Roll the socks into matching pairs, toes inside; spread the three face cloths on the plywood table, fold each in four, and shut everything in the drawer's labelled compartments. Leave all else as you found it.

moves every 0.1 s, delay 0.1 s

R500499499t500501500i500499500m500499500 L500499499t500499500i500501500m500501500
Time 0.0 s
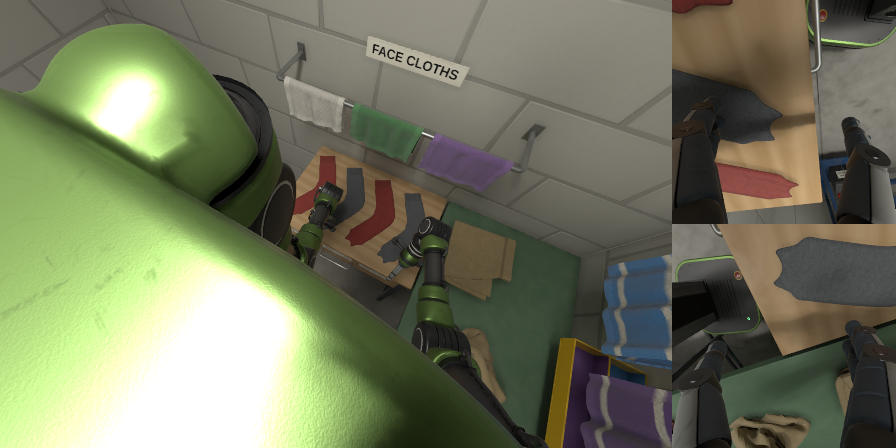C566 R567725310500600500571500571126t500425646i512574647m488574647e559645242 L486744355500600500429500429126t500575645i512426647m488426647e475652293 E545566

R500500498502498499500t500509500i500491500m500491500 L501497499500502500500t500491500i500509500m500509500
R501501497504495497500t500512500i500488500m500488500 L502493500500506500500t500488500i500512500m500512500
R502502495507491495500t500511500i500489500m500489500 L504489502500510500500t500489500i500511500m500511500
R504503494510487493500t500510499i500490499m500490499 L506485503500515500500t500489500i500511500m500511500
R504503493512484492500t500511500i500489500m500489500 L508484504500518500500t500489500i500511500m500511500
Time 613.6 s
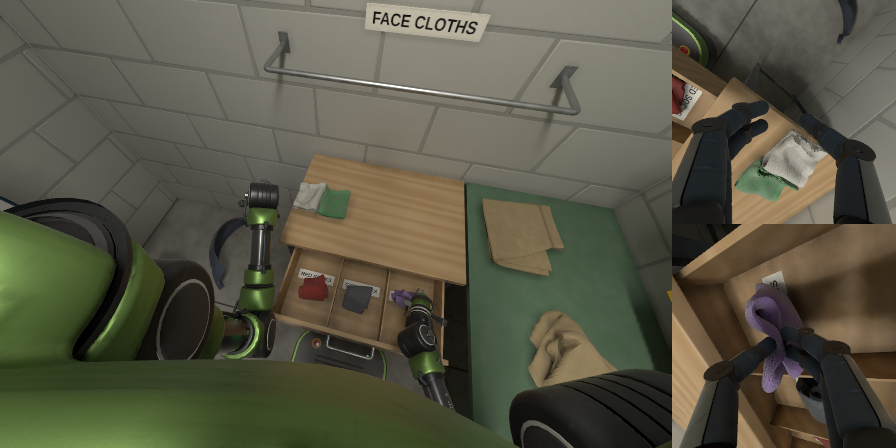C560 R566717290515594531459534416004t500484646i512505647m488505646e563642178 L439683368493599516460483590034t500526646i512475647m488475647e448657261 E514560

R499502498
hold
R500500499
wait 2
R499501497
R498503494499500500500
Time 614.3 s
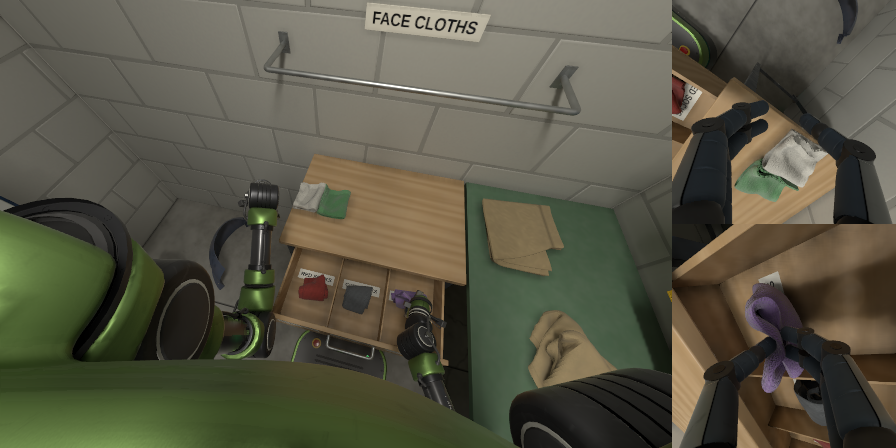C560 R565718290515594531458534416004t500484646i512505647m488505646e564642178 L439683368493599516460483590034t500526646i512475647m488475647e448657261 E514560

R497506491
R497508489
R497510488499500500500
R497510487499500501500
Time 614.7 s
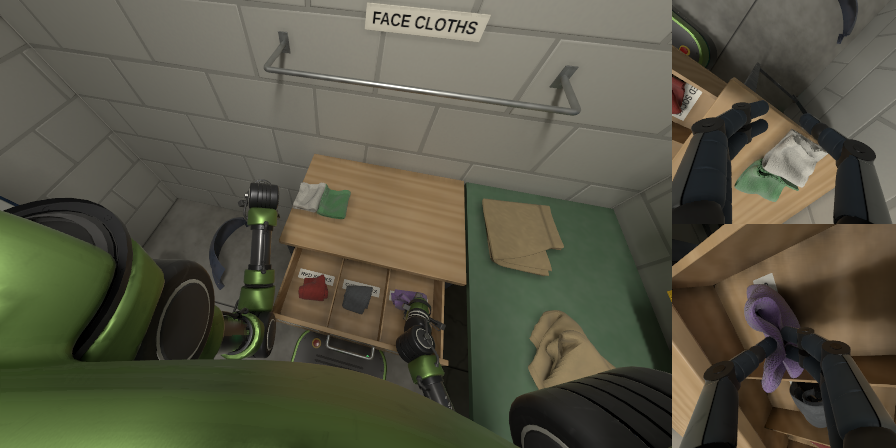C560 R565719288515594530458534415004t500484646i512505647m488505646e566641178 L439683368493599516460483590034t500526646i512475647m488475647e448657261 E514560

R496510488499500501500
R496510488499500501500
R496511488498500501500
R496511488498500501500
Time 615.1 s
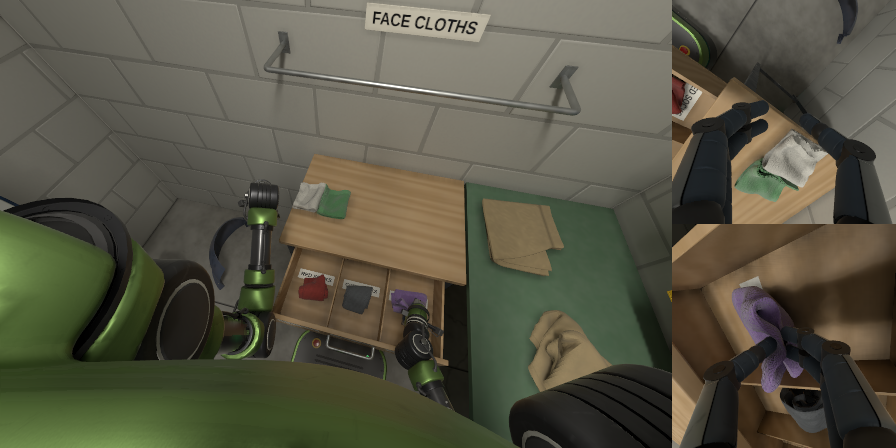C560 R564723284514595529458532415004t500484646i512505647m488505646e569640177 L439683368493599516460483590034t500526646i512475647m488475647e448657261 E514560

R496511489497500501500
R496511489497500501500
R496512489497500502500
R496512489497500502500
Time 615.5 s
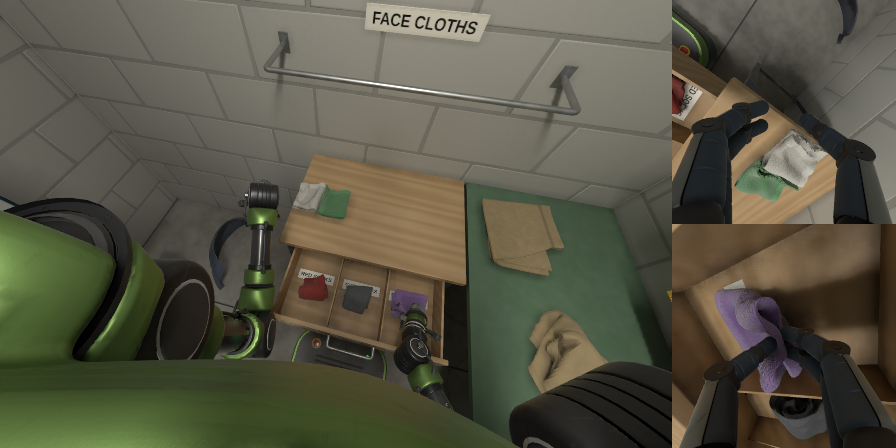C560 R562727280513596526458529414004t500484646i512505647m488505646e572640178 L439683368493599516460483590034t500526646i512475647m488475647e448657261 E514560

R496513490497500502500
R497513491496500501500
R498513493496500501500
R498512494497500502500
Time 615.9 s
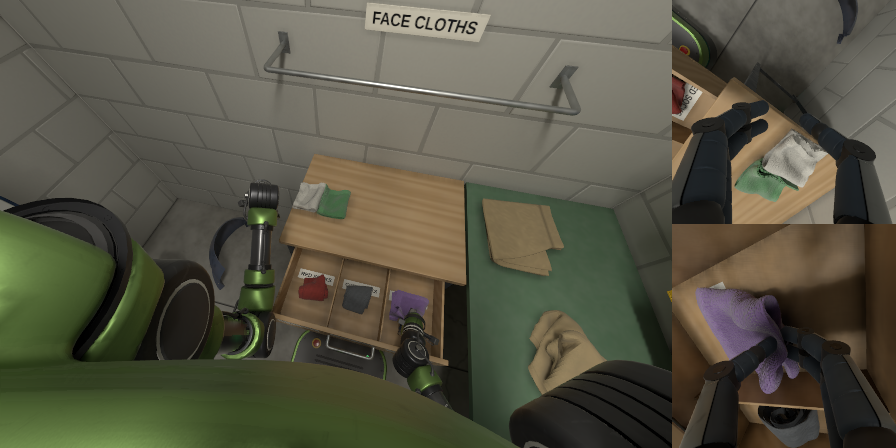C560 R561731277511597523457525413004t500484646i512505647m488505647e574640178 L439683368493599516460483590034t500526646i512475647m488475647e448657261 E514560

R499510495498500502500
R499507496498500501500
R499504498
hold
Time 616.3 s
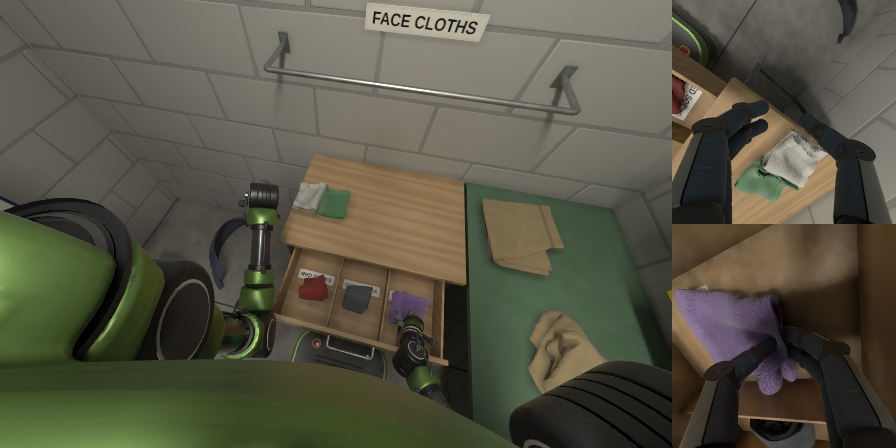C560 R561735275510598519457521412004t500485645i512505647m488506647e573640179 L439683368493599516460483590034t500526646i512475647m488475647e448657261 E514560

hold
hold
R500500499499500501500t500520491i500485493m500485493
R500499498498500502500t500513494i500494496m500494496
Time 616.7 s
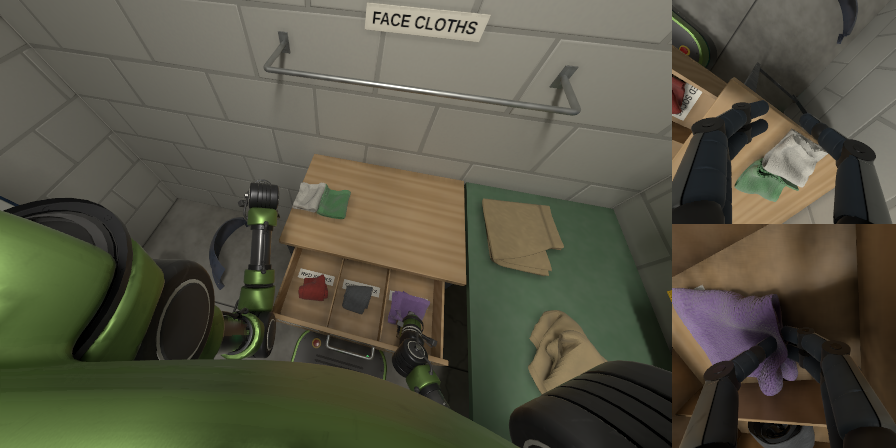C560 R561735275510598518457521412004t500485645i512505647m488506647e573641179 L439683368493599516460483590034t500526646i512475647m488475647e448657261 E514560

R499499498497500502500t500497498i500511499m500511499
R499499498496500502500t500487500i500520500m500520500
R499498499496500502500t500484501i500523500m500523500
R499498499496500503500t500486501i500518500
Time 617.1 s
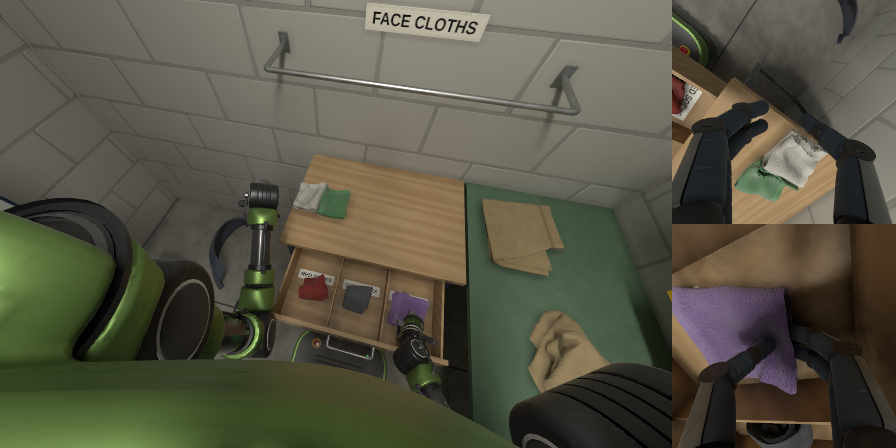C560 R560735274508599515456517412014t500482644i512513646m488514646e570641178 L439683368493599516460483590034t500526646i512475647m488475647e448657261 E514560

R499498498496500503500t500494501i500509500m500508500
R499498498495500502500t500498500i500503500
R499498498495500502500
R499498498495500502500
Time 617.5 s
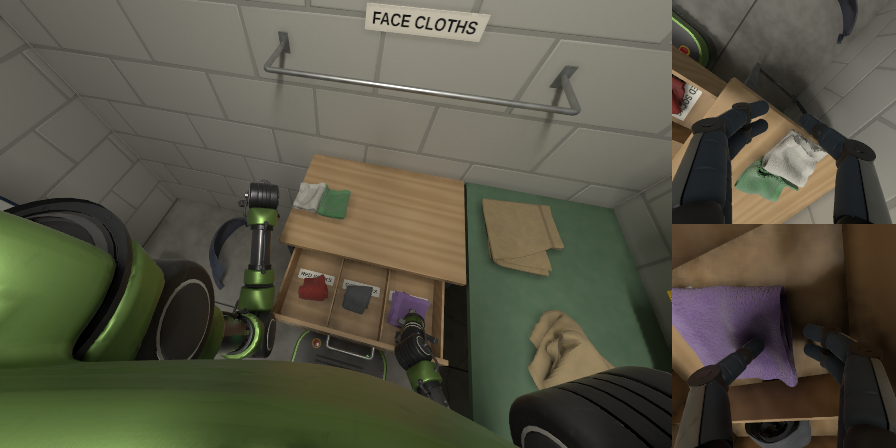C560 R560735273504599509456510411043t500470646i512529647m488529646e566641178 L439683368493599516460483590034t500526646i512475647m488475647e448657261 E514560

hold
R499498498498500501500
hold
R499499497
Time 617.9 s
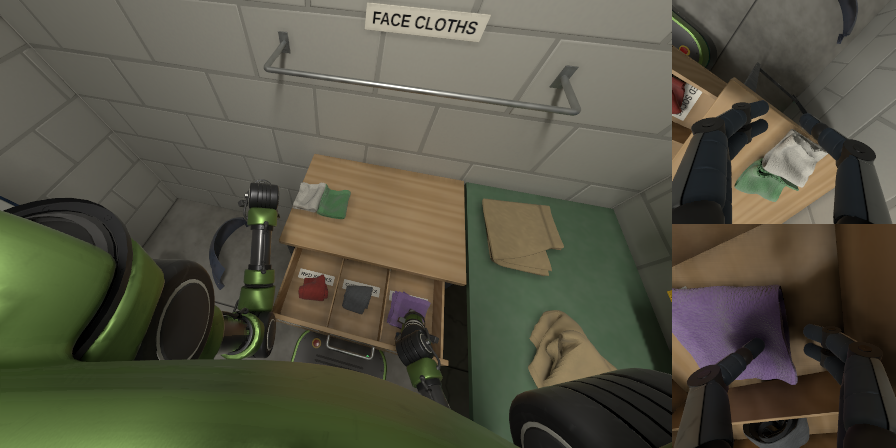C560 R560734273503600506456506410043t500470645i512530647m488529646e564641178 L439683368493599516460483590034t500526646i512475647m488475647e448657261 E514560

hold
hold
hold
R500496500499500501500
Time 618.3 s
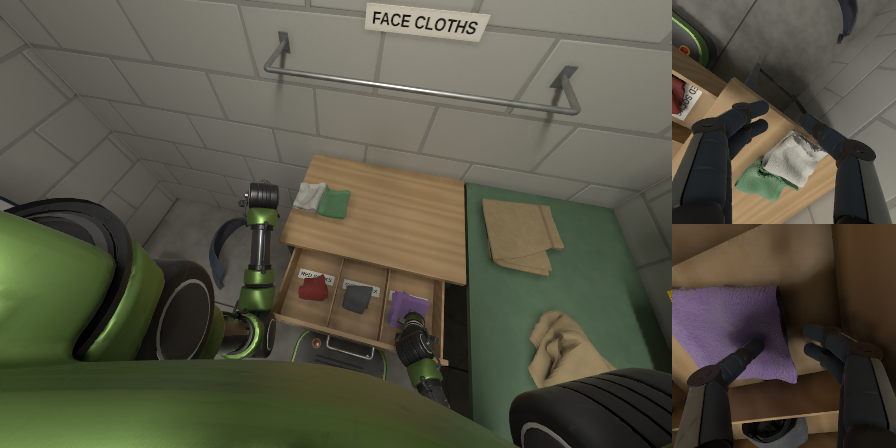C560 R559734272503600505456506411043t500470645i512530647m488529646e564641178 L439683368493599516460483590034t500526646i512475647m488475647e448657261 E514560

R500492500
R501486501498501501500
R501482502
R501479503498501501500
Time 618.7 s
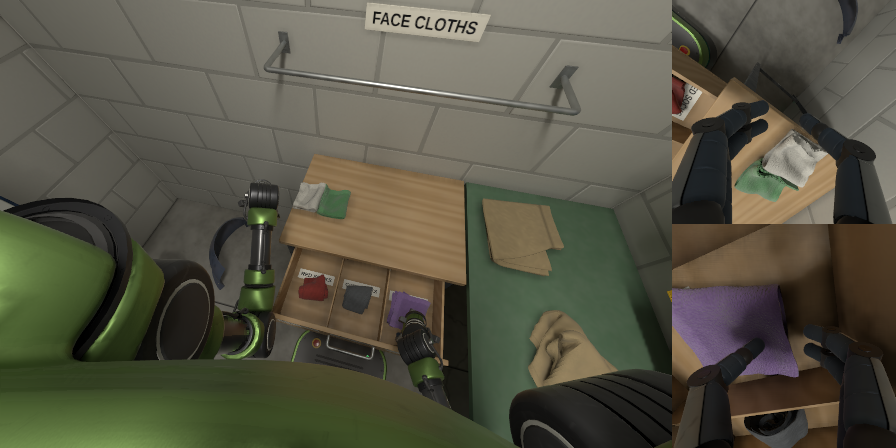C560 R560731273502600504455504411043t500470645i512530647m488529646e563641177 L439683368493599516460483590034t500526646i512475647m488475647e448657261 E514560

R501477504498501501500
R502474505497501501500
R502472508498501501500
R502469514498501501500
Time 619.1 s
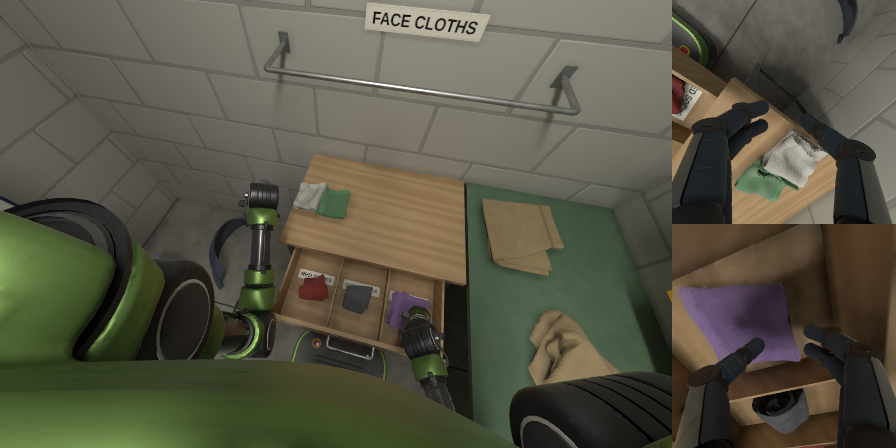C560 R560725274501600502454502411043t500470645i512530647m488529646e561641177 L439683368493599516460483590034t500526646i512475647m488475647e448657261 E514560

R502467519498501501500
R502465525498501501500
R502464529498502501500
R502465532498502501500
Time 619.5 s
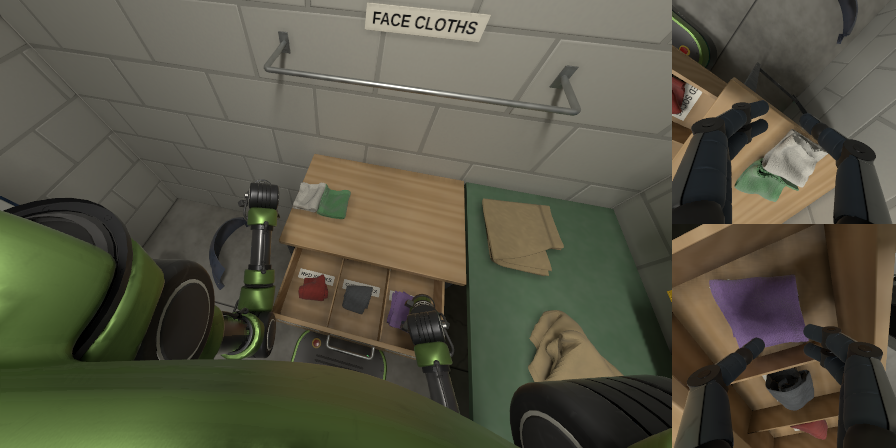C560 R561712281499600499453499412043t500470645i512530647m488529646e558643180 L439683368493599516460483590034t500526646i512475647m488475647e448657261 E514560

R501467534
R499471534
R496475534
R489478535501499499500
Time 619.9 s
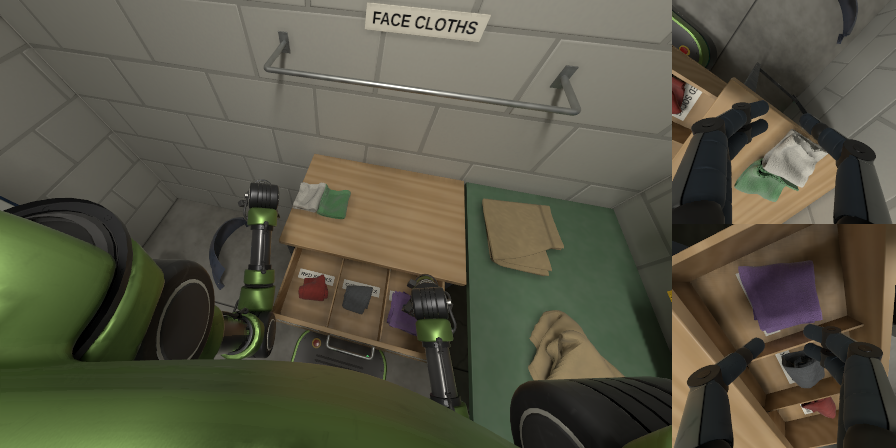C560 R561702292499600498452497412043t500470645i512530647m488529646e556649190 L439683368493599516460483590034t500526646i512475647m488475647e448657261 E514560

R481480538502498499500
R472481541503497499500
R465482544503497499500
R460484546503497499500
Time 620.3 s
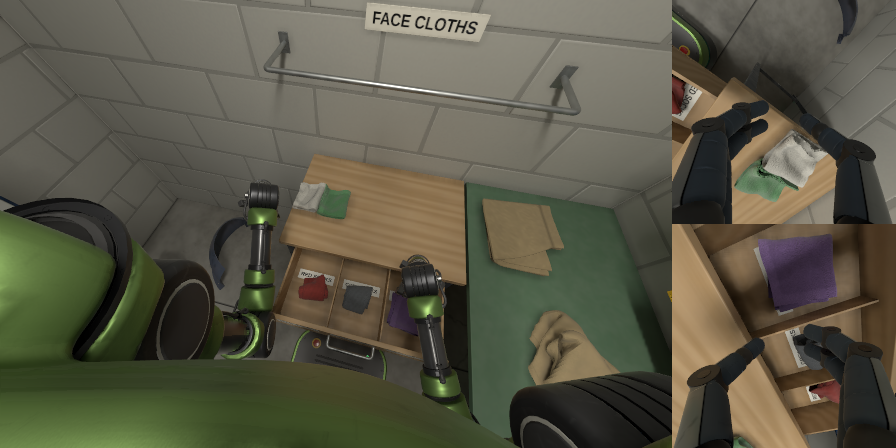C560 R554695305500600500454499411043t500470645i512530647m488529646e558653204 L439683368493599515460483590034t500526646i512475647m488475647e448657261 E514560

R456485547503497499500
R454486548504497499500
R453488547504497498500
R454490545504497498500
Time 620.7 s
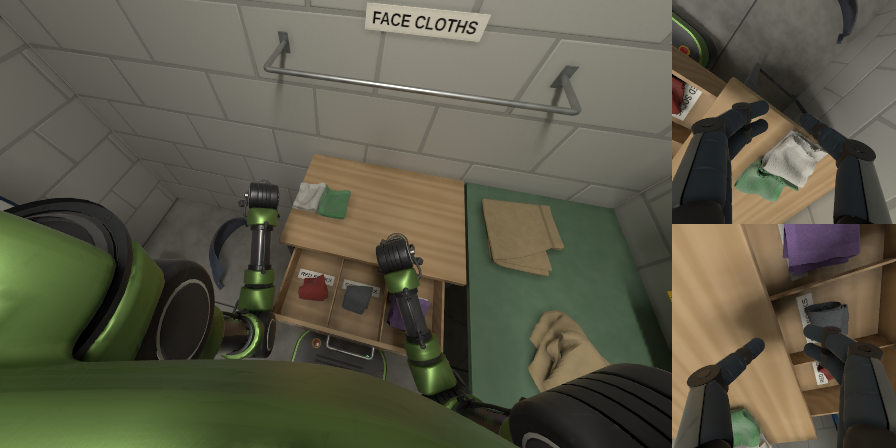C560 R540691321502600503457503410043t500470645i512530647m488529646e557657221 L439683368493599515460483590034t500526646i512475647m488475647e448657261 E514560

R455491544504497499500
R456492543504496499500
R455493543504496499500
R454494542504496499500
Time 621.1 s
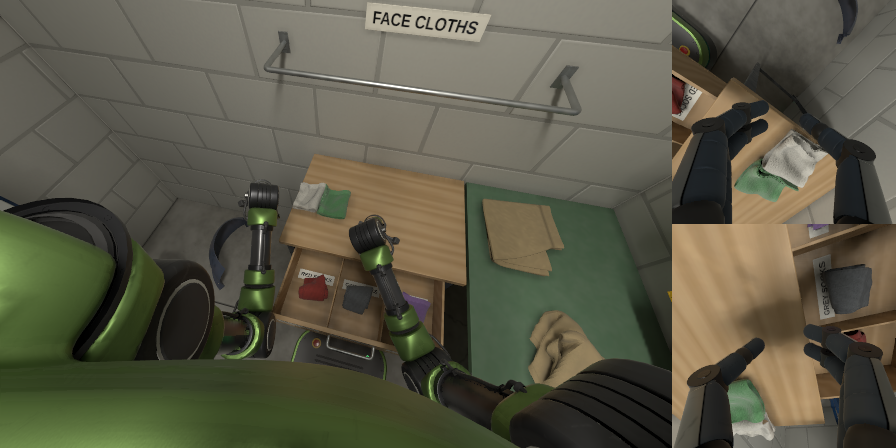C561 R525688337504600507460508408043t500470645i512530647m488529646e551656238 L439683368493599515460483590034t500526646i512475647m488475647e448657260 E514560

R452495542504496499500
R453496541504495499500
R455496539505495499500
R460496537505496499500
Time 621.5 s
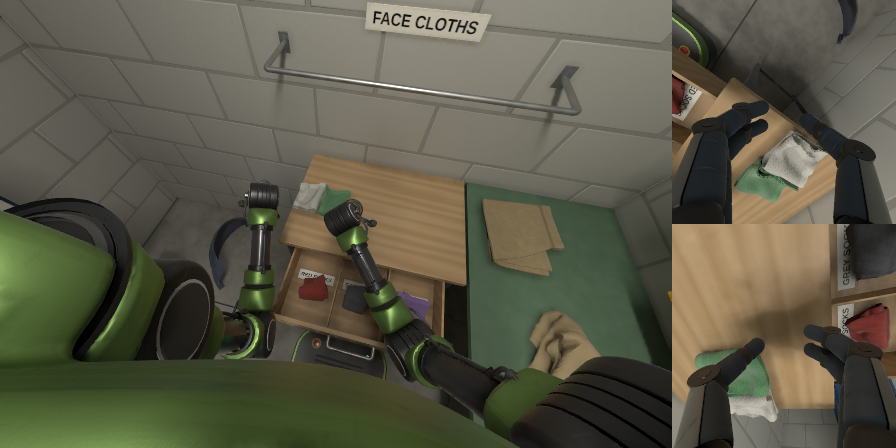C561 R511687349505599511465512407043t500470645i512530647m488529646e542653252 L439683368493599515460483590034t500526646i512475647m488475647e448657260 E514560

R465498534505496499500
R470501532505497499500
R474505529505498499500
R478509525505498499500
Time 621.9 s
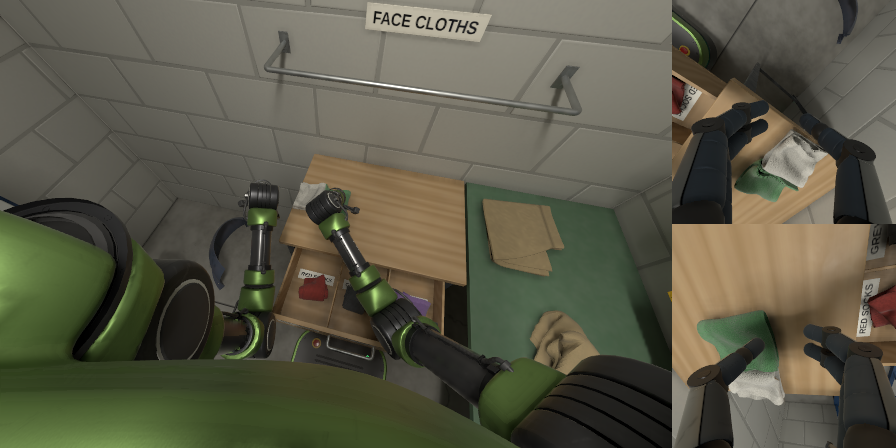C560 R500684368506598517469518407043t500470645i512530647m488529646e537645268 L441680373494599516461483590034t500526646i512475647m488475647e451654265 E514560

R483512522505499499500
R488512516504499500500
R492510511503499500500
R496505506
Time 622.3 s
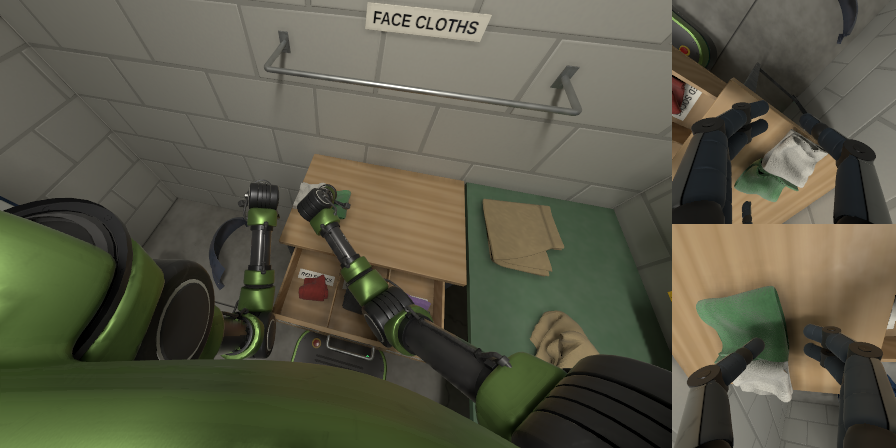C560 R495688375507597521471522407043t500470645i512530647m488529646e532641274 L442680373494599515461483590034t500526646i512475647m488475647e451654265 E514560

hold
R500500500
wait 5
R502499498
hold
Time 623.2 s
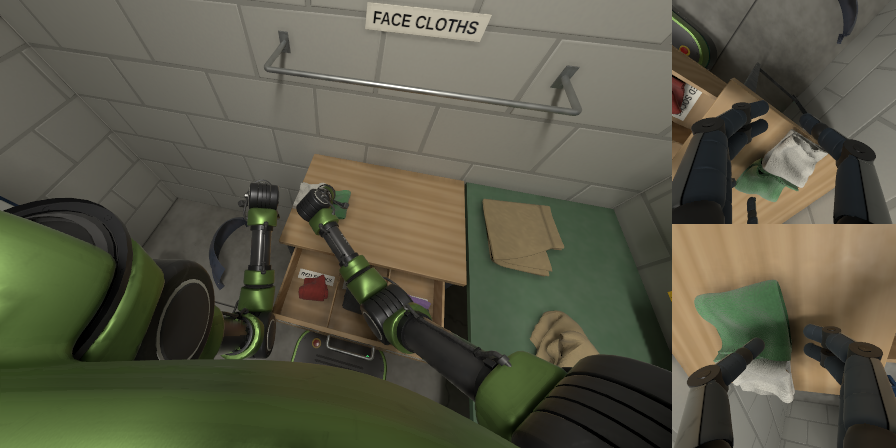C560 R494689377507597522471523407043t500470645i512530647m488529646e531640275 L442680373494599515461483590034t500526646i512475647m488475647e451654265 E514560

hold
R501499499
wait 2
R501502501
R501505502501500500500
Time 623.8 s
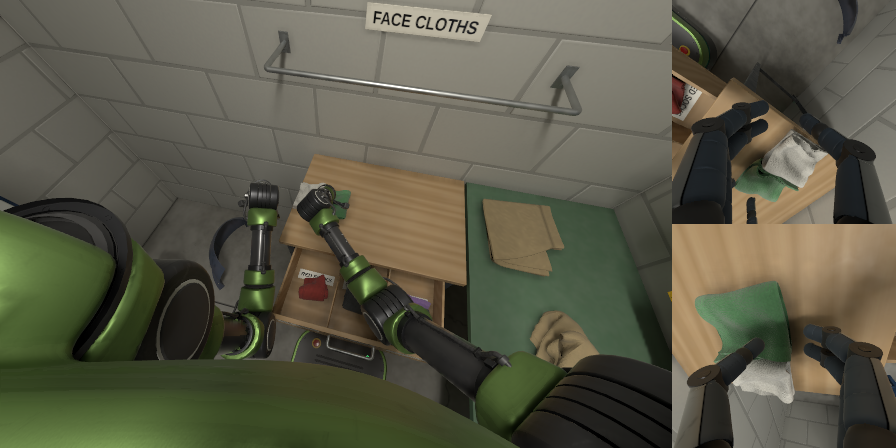C560 R494689377507597522471523407043t500470645i512530647m488529646e531640275 L442680373494599515461483590034t500526646i512475647m488475647e451654265 E514560

R502509505
R502511506
R502512506501500499500
R502512506502500499500
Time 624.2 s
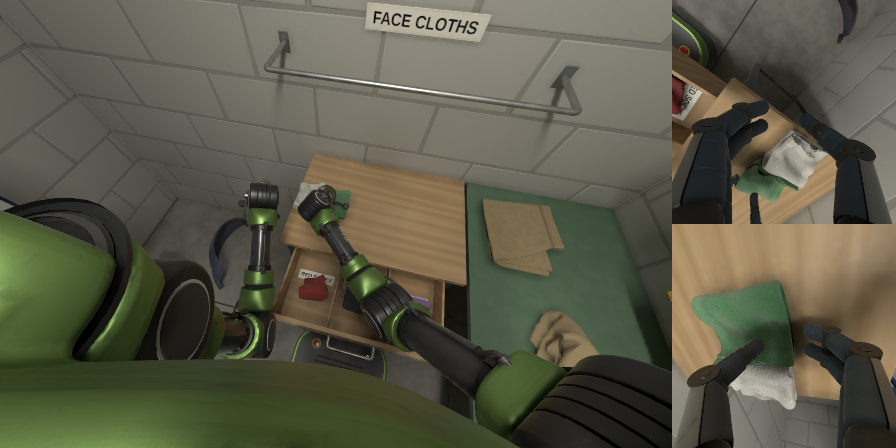C560 R494692379507597523471524407043t500470645i512530647m488529646e531639276 L442680373494599515461483590034t500526646i512475647m488475647e450654265 E514560

R502511504
R502511503
R502510502
R501510501
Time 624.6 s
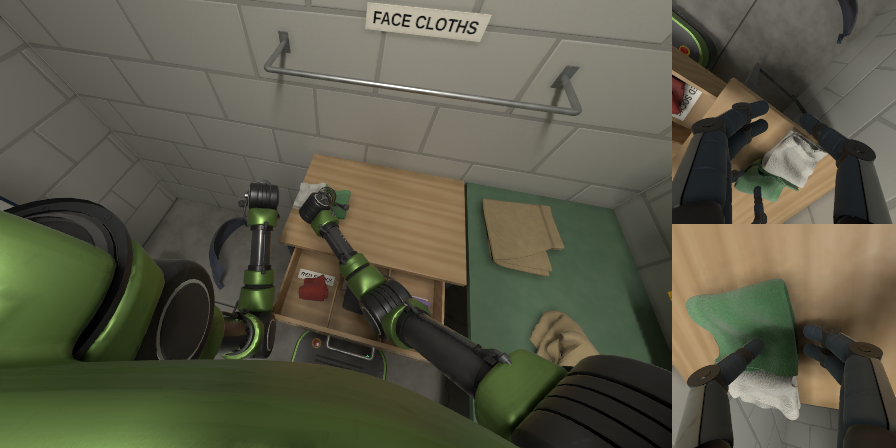C560 R495696380508597524471526408043t500470645i512530647m488529646e530638277 L442680373494599515461483590034t500526646i512475647m488475647e451654265 E514560

R501508501
R501508500
R501507500
R501506499
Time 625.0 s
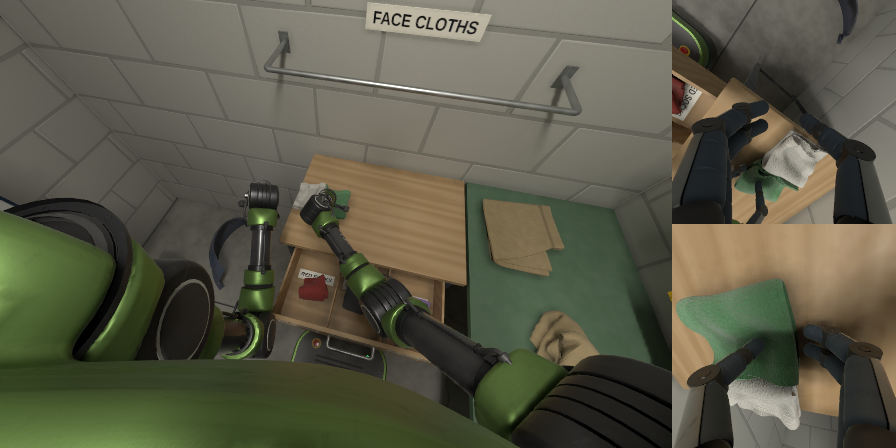C560 R495700381508597524471526408043t500470645i512530647m488529646e530638278 L442680373494599515461483590034t500526646i512475647m488475647e451654265 E514560

R501504499
R501502499
R501501499
hold
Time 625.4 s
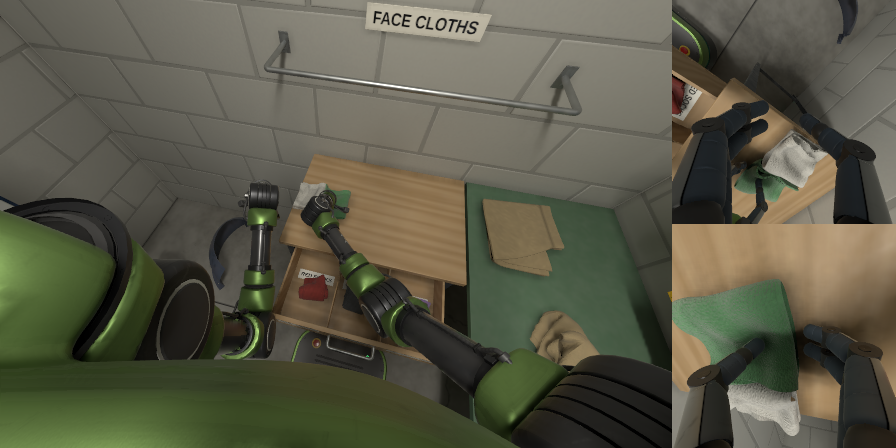C560 R495701381508597525471526408043t500470645i512530647m488529646e530638278 L442680373494599515461483590034t500526646i512475647m488475647e450654265 E514560

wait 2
R500500500t500505500i500495500m500495500
R501500501
R501501502i500495500
R502501502t500505500i500495500m500495500
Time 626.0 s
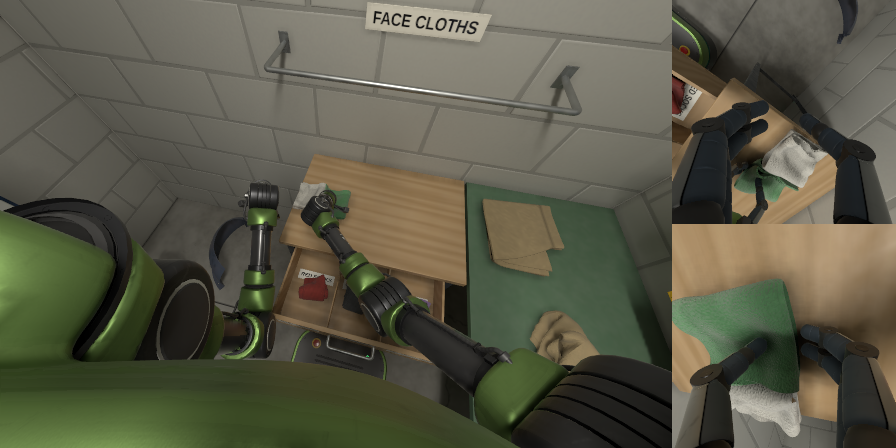C560 R495701382508597525471526408036t500473645i512526647m488526646e530637279 L442680373494599515461483590034t500526646i512475647m488475647e450654265 E514560

R502501503t500505500i500495500m500495500
R502501503t500505500i500495500
R502501503t500505500i500495500m500495500
R501501502t500505500i500495500m500495500
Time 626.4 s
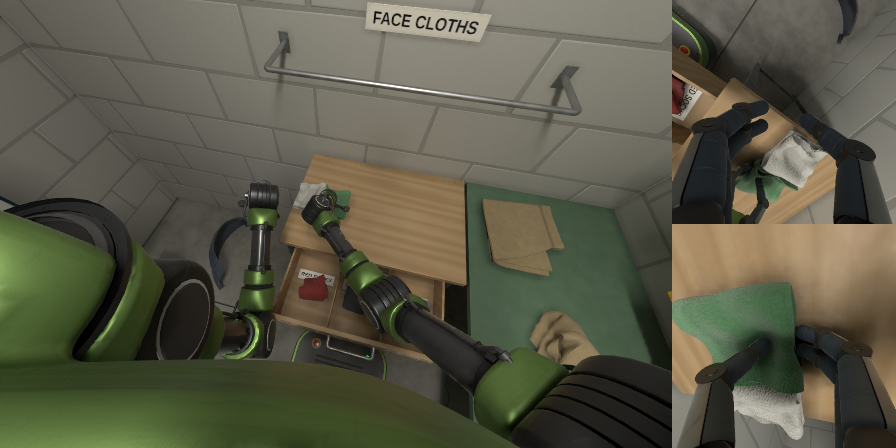C560 R495702383508597525471526408026t500477645i512521647m488521646e530637280 L442680373494599516461483590034t500526646i512475647m488475647e450654265 E514560

R501501503t500505500i500495500
R502502503t500505500i500495500m500495500
R502502503t500505500i500495500m500495500
R502502502t500505500i500495500m500495500
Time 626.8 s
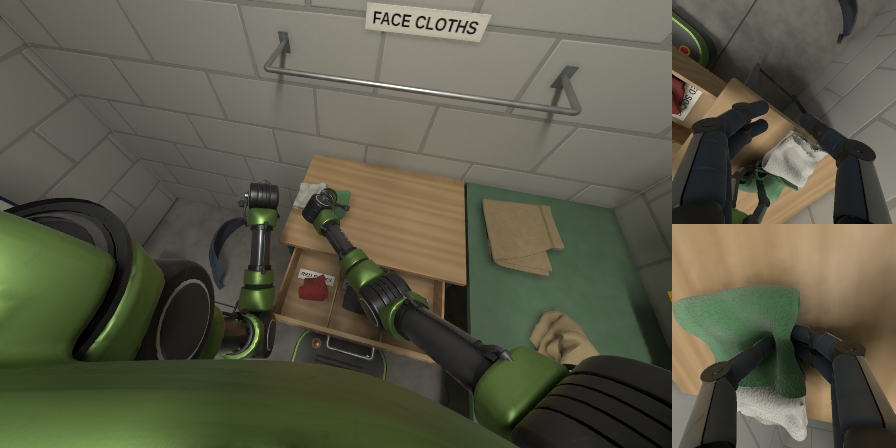C561 R493705379508597525472526408017t500483645i512516647m488517647e527639276 L439683368494599515460483590034t500526646i512475647m488475647e448657260 E514560

Rt500505500i500494500m500494500
Rt500505500i500494500m500494500
Rt500499500i500493499m500493499
Ri500492499m500493499
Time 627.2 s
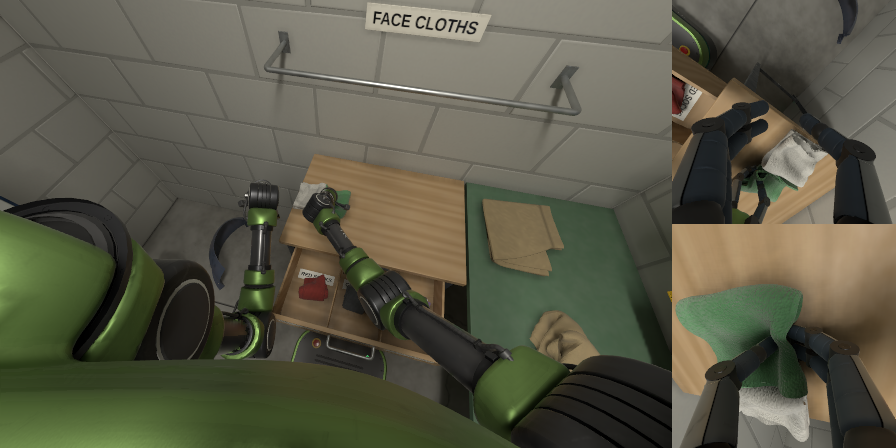C560 R493705380508597525472526408011t500485646i512513648m488513648e527638277 L439683368494599516460483590034t500526646i512475647m488475647e448657260 E514560

R501503499i500492499m500492499
Ri500492499m500493499
Ri500492499m500493499
Ri500491499m500492499
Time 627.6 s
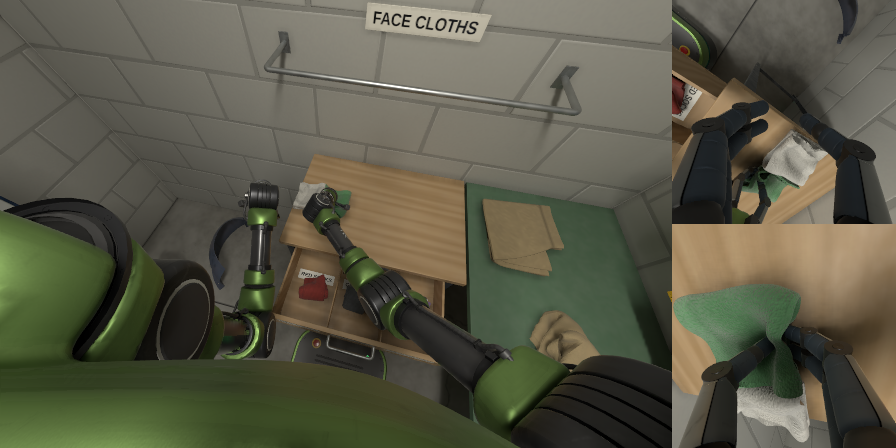C560 R493705380508597525472526408010t500482646i512508648m488509648e527638277 L439683368494599516460483590034t500526646i512475647m488475647e448657261 E514560

Rt500502499i500496498
Rt500506498i500493497m500494497
R501502499500501501500t500515495i500488494m500489495
Rt500522491i500482491m500485491
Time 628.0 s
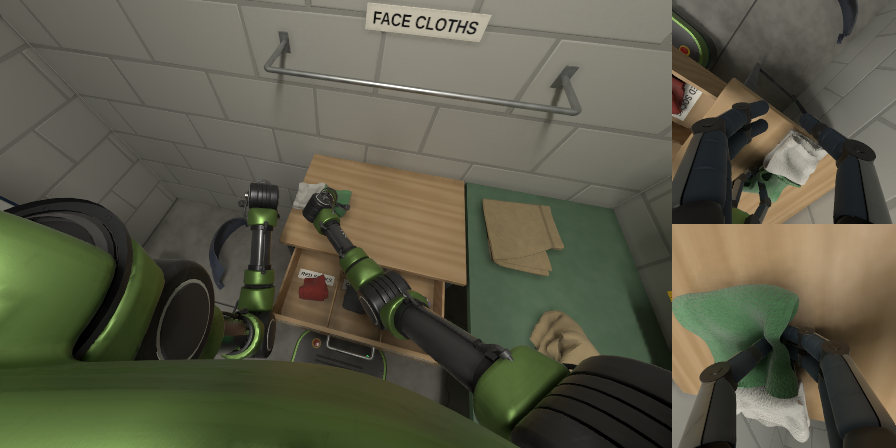C560 R493705380508597525472526408009t500480646i512506648m488506648e527638277 L439683368494599516460483590034t500526646i512475647m488475647e448657261 E514560

Rt500523490i500481490m500484491
R501502498500500500500i500482491
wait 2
R501499498499500500500
R502496498
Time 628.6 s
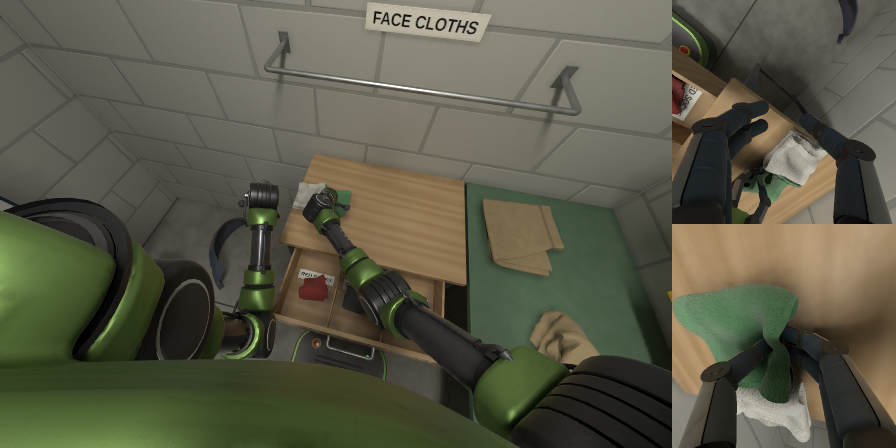C561 R493705380508596526471527408006t500482645i512505647m488505647e527638277 L439683368494599516460483590034t500526646i512475647m488475647e448657260 E514560

R502492498498500500500t500521491
R503489498
R503486498498499500500
R503485499498499501500
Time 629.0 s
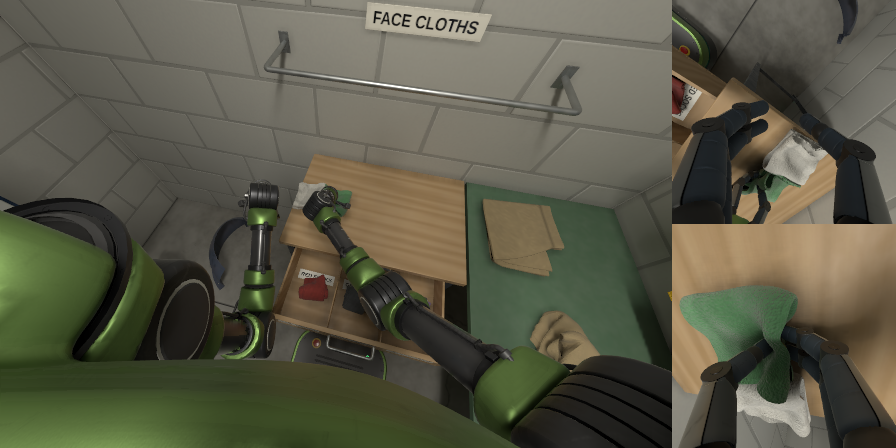C560 R496700385508597524471525408006t500482645i512505647m488505647e530636281 L442680373494599515461483590034t500526646i512475647m488475647e451654265 E514560

R503485499
R503486499
R502489499499500500500
R502491499
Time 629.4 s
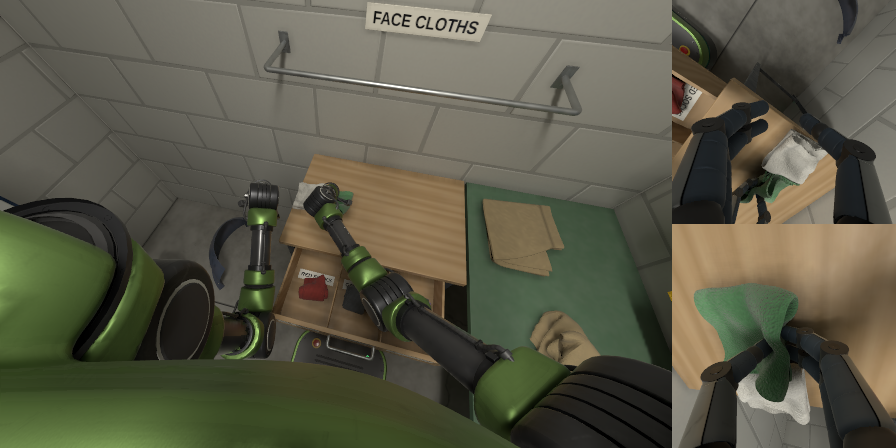C560 R497696385507597522471523407006t500482645i512505647m488505647e531636281 L442680373494599515461483590034t500526646i512475647m488475647e450654265 E514560

hold
hold
hold
hold
R501494499499500501500
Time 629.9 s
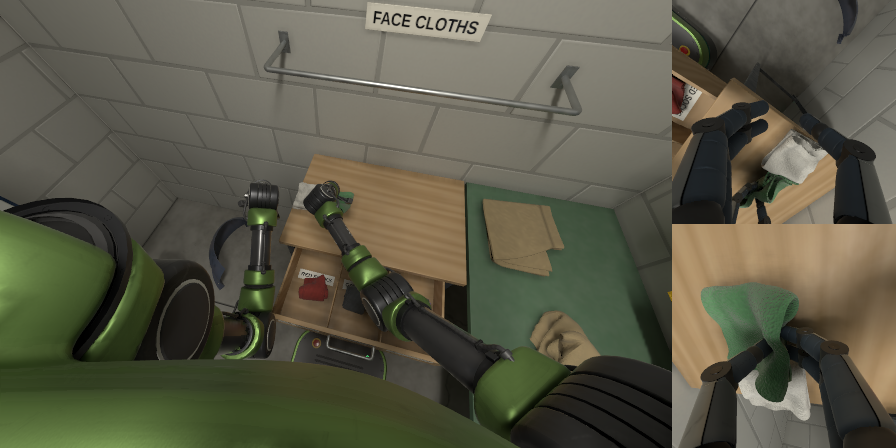C560 R497694385507597521471522407006t500482645i512505647m488505647e531636281 L442680373494599515461483590034t500526646i512475647m488475647e450654265 E514560

R501488499
R503481499497501501500
R505477498497501501500
R506474497496501502500
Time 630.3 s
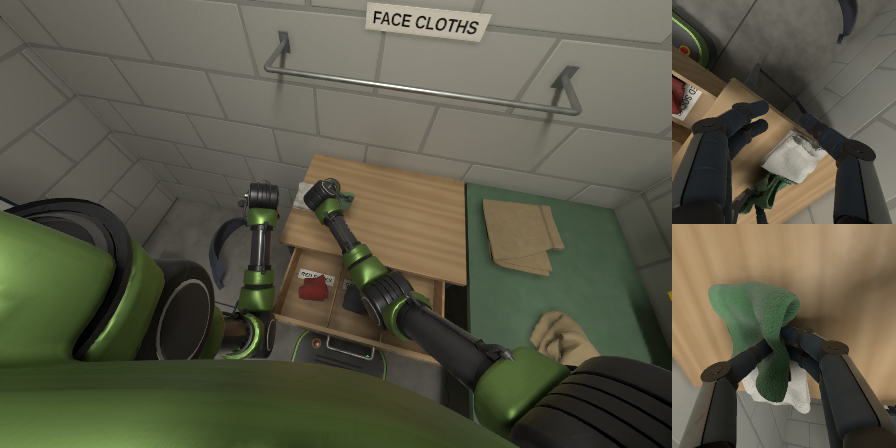C560 R498690384506598519471520407006t500482645i512505648m488505647e531636281 L442680373494599515461483590034t500526646i512475647m488475647e450654265 E514560

R508473497496501502500
R510474496496501502500
R511474496496502501500m500484492
R514474493495502501500
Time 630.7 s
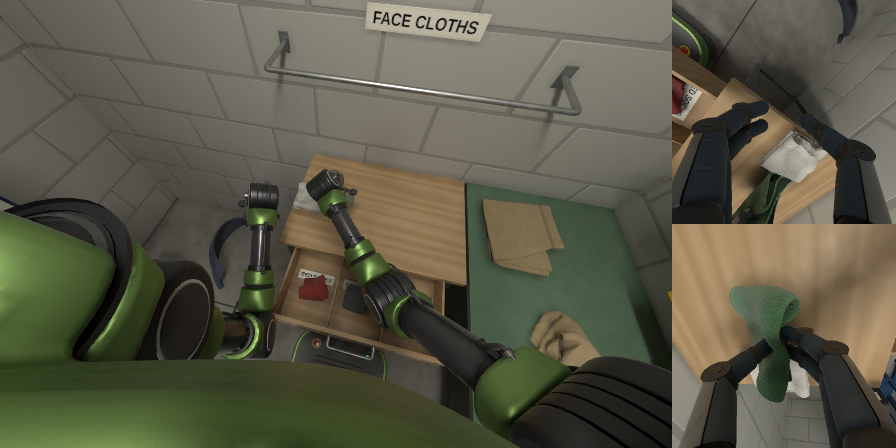C560 R500682384504599515469515406005t500482645i512505648m488505647e532636282 L442680373494599515461483590034t500526646i512475647m488475647e450654265 E514560

R516473489495503501500
R521472484495503502500
R524473480495504502500
R527475477495504502500
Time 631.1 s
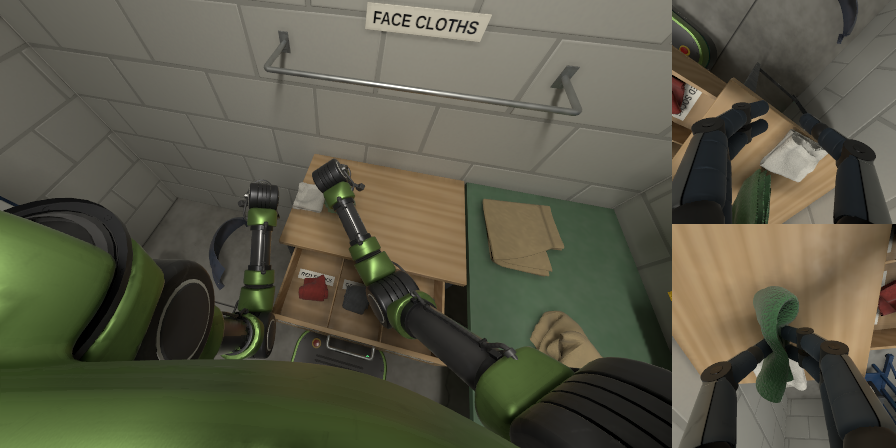C560 R506673380503600509466510406005t500483645i512505648m488505647e534636282 L442680373494599515461483590034t500526646i512475647m488475647e451654265 E514560

R529479475495504502500
R531485474495503502500
R533490474496503501500
R535494473496504501500
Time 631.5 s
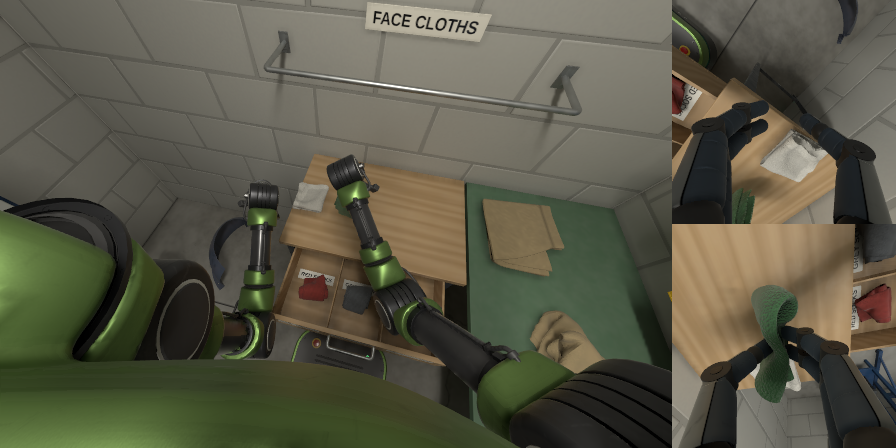C560 R515667372501600504462504408005t500483645i512505648m488505647e538640279 L441680373494599515461483590034t500526646i512475647m488475647e450654265 E514560

R538496472496504501500
R541496471497504501500
R544496471497504501500
R546497470497504501500
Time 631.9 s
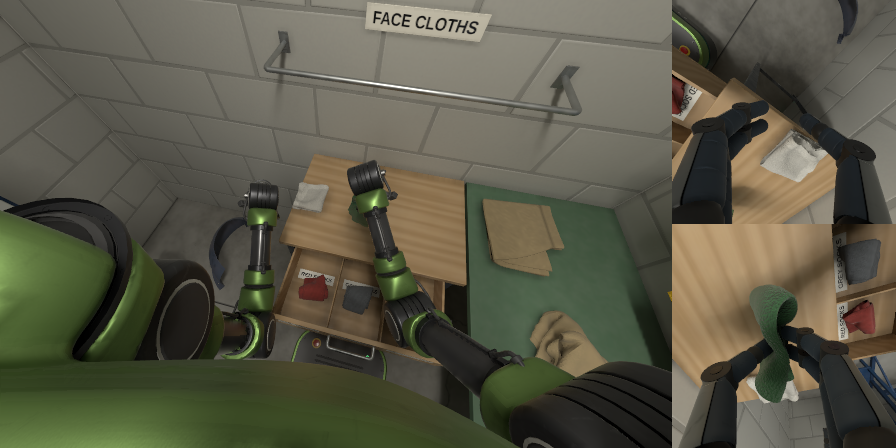C560 R526665364500600500459500409005t500483645i512505648m488505647e544644273 L441680373494599515461483590034t500526646i512475647m488475647e450654265 E514560

R546498469496504502500
R546498468497504502500
R545498467497504501500
R544498467497504501500
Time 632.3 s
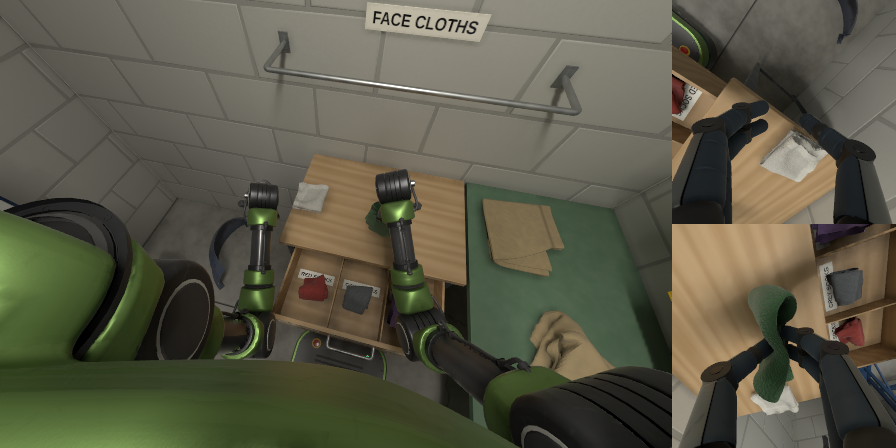C560 R543664353497600497454496411005t500483645i512505648m488505647e550648265 L441680373494599515461483590034t500526646i512475647m488475647e450654265 E514560

R542499467496504501500
R539499467497504501500
R535499466497504501500
R533500465497504501500
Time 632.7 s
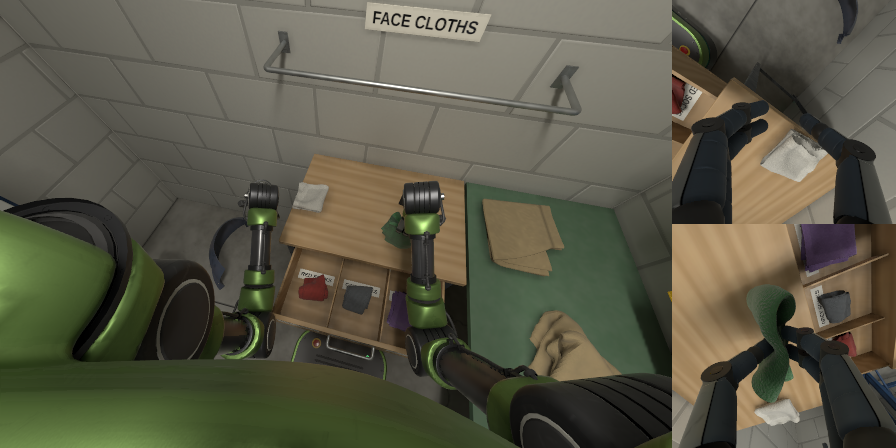C560 R557664342495600494450492414005t500483645i512505648m488505647e555651257 L441680373494599515461483590034t500526646i512475647m488475647e450654266 E514560

R532500463497504501500
R530501460497504501500
R529502459497504502500
R525503461497504502500
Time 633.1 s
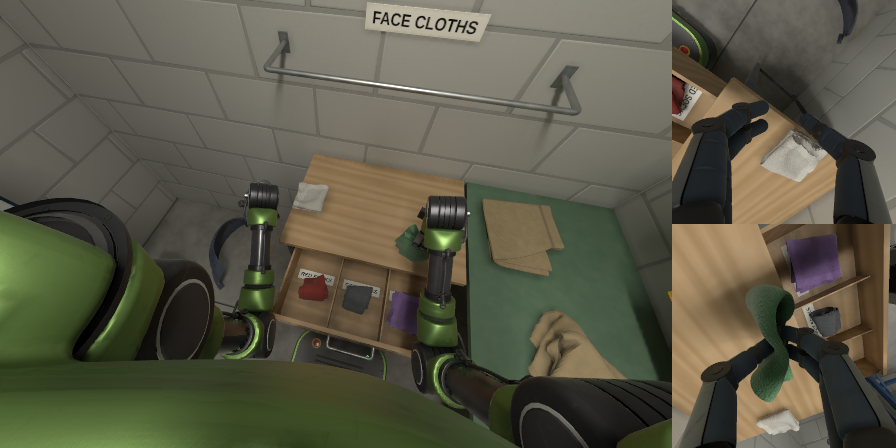C560 R567664330494599491447489416005t500483645i512505648m488505647e558653249 L441680373494599515461483590034t500526646i512475647m488475647e450654266 E514560

R521504464497504501500
R514504469
R509506474499502500500
R504511479501500499500
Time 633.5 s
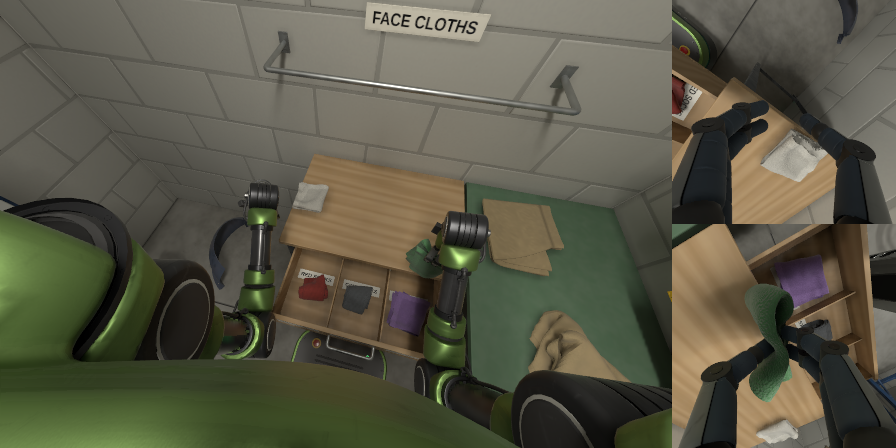C561 R571669315492599488444486418005t500483645i512505648m488505647e555657234 L438683368494599515460483590034t500526646i512475647m488475647e448657260 E514560

R501517483503499498500
R499523485504498497500
R499526487505497496500
R499527491507497496500
